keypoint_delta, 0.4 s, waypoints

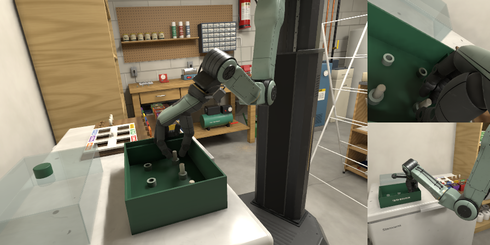R -44 252 530, -4 100 0, -100 -4 3, 17, tips 20 38 149, 31 74 150, 8 75 150, -14 49 78. Base. Camera 297, -2 30 95, 100 8 0

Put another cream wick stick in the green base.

R494470506507500498497500498t500500500i500500500m500501500r500500500 B500500500
